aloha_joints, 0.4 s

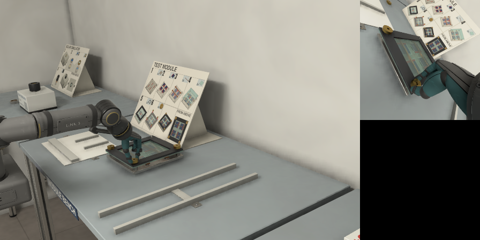R joints 93 78 87 96 -61 52 -28, 485 -217 50, 0 0 -100, 91 42 0, 10, tips 13 23 104, 13 54 105, 6 38 52. Torso joints 525. Base. Camera -25 -1369 565, 49 82 -30, 84 -54 -8
[1.615, 1.353, 1.525, 1.678, -1.064, 0.913, -0.497, 0.13, 0.013, 0.023, 0.104, 0.013, 0.054, 0.105, 0.006, 0.038, 0.052, 0.525, 0.000, 0.000, 0.000]

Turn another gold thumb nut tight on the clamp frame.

[1.656, 1.163, 1.433, 1.829, -1.176, 0.698, -0.038, 0.00, 0.018, 0.060, 0.085, 0.020, 0.017, 0.083, 0.006, 0.038, 0.053, 0.525, 0.000, 0.000, 0.000]
